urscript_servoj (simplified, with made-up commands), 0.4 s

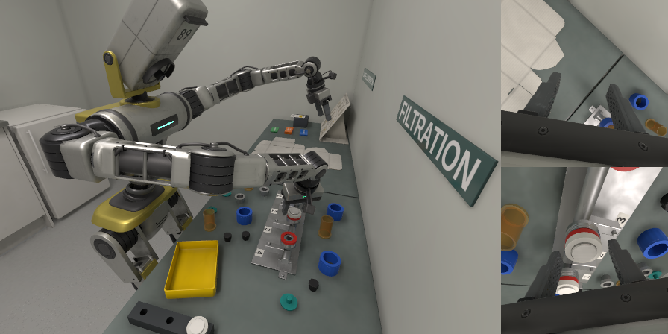R joints 89 -4 -107 52 -61 69 109, 484 99 116, -17 29 -94, -86 -51 0, 60. L joints 119 67 -106 78 -97 84 40, 526 500 329, 36 21 -91, 50 -87 0, 60. Torso joints 417. Base. Camera 534 -532 594, -27 84 -46, 95 31 1
right: servoj([1.5545, -0.0750, -1.8738, 0.9128, -1.0609, 1.1968, 1.8955])
right: rq_move(117)
left: servoj([2.0724, 1.1617, -1.8450, 1.3586, -1.7014, 1.4665, 0.6936])
left: rq_move(115)
set_torso([0.417])
set_base([0.000, 0.000, 0.0000])

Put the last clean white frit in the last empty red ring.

right: servoj([1.6326, 0.0047, -1.8661, 1.0603, -1.0620, 1.2052, 1.9531])
left: servoj([2.0728, 1.1616, -1.8448, 1.3598, -1.7017, 1.4670, 0.6947])
set_base([0.000, 0.000, 0.0001])
